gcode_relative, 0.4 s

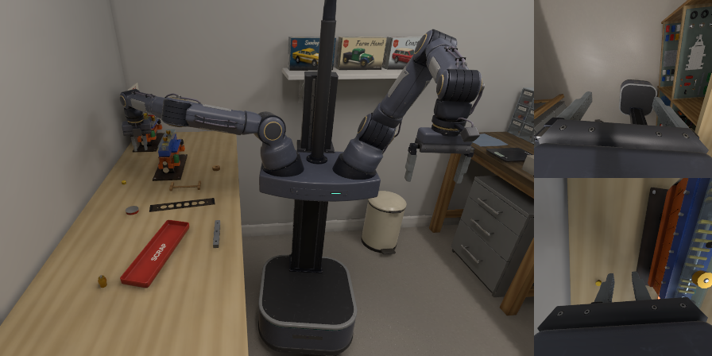R -50 -772 137, -11 -6 -99, -37 93 -1, 31. L 495 237 321, 0 0 -100, 0 -100 0, 110. Base. Camera 1243 -130 697, -88 -6 -47, -7 100 1

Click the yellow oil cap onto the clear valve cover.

T1 G91 G1 X51.8 Y-33.4 Z-40.5 A-1.1 B2.6 C15.8 S31.2
